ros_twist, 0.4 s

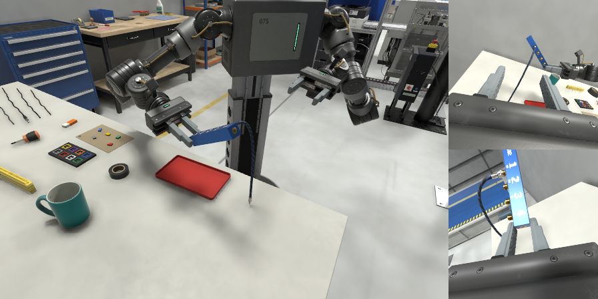R 572 -385 230, 80 53 -28, 52 -85 -12, 24. L 519 -81 299, 61 -79 -7, -77 -62 16, 62. Camera 1089 -442 560, -79 21 -57, 23 97 3

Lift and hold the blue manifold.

right_twist: {linear: {x: 0.019, y: 0.143, z: 0.110}, angular: {x: 0.28, y: -0.54, z: 0.46}}
right_gripper: {position: 0.000}
left_twist: {linear: {x: 0.048, y: -0.132, z: 0.128}, angular: {x: 0.12, y: -0.20, z: 0.27}}
left_gripper: {position: 0.050}
